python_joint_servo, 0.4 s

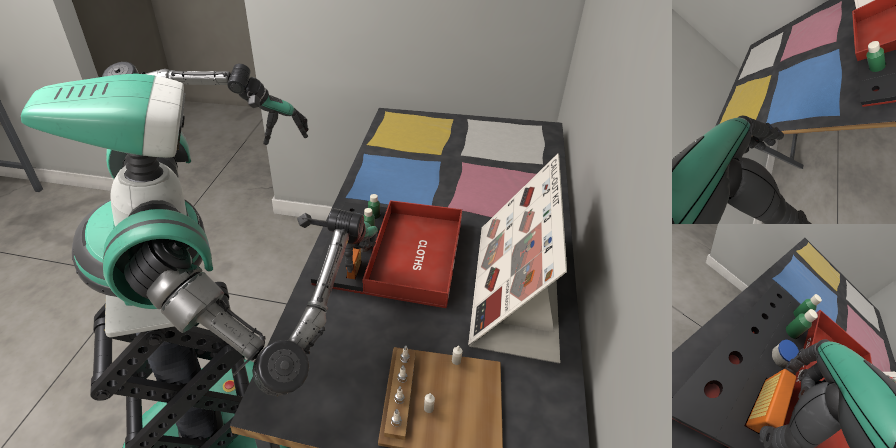R joints 51 43 -41 115 66 -76 -4, 475 -84 72, 0 1 -100, 55 83 1, 43, tips 15 7 124, 15 85 126, 6 45 63, -10 43 56, -22 41 51. L joints 53 108 -35 130 88 -59 33, 420 357 190, 0 0 -100, -100 1 0, 96, tips 15 12 123, 21 -106 124, 4 -106 125, -13 -107 122, -28 -104 102. Torso joints 235. Base. Camera 174 -1024 975, 21 75 -63, 95 -31 -5
right.servo_j([0.882, 0.751, -0.721, 2.008, 1.156, -1.320, -0.071])
right.gripper.move(0.043)
right.move_thumb(0.015, 0.007, 0.124)
right.move_index(0.015, 0.085, 0.126)
right.move_middle(0.006, 0.045, 0.063)
right.move_ring(-0.010, 0.043, 0.056)
right.move_little(-0.022, 0.041, 0.051)
left.servo_j([0.922, 1.880, -0.604, 2.264, 1.539, -1.029, 0.578])
left.gripper.move(0.096)
left.move_thumb(0.015, 0.012, 0.123)
left.move_index(0.021, -0.106, 0.124)
left.move_middle(0.004, -0.106, 0.125)
left.move_ring(-0.013, -0.107, 0.122)
left.move_little(-0.028, -0.104, 0.102)
torso.move(0.235)
base.move(0.000, 0.000, 0.000)

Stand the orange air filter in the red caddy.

right.servo_j([0.867, 0.755, -0.725, 2.008, 1.147, -1.305, -0.076])
right.gripper.move(0.028)
right.move_thumb(0.015, 0.020, 0.124)
right.move_index(0.016, 0.073, 0.125)
right.move_little(-0.021, 0.041, 0.051)
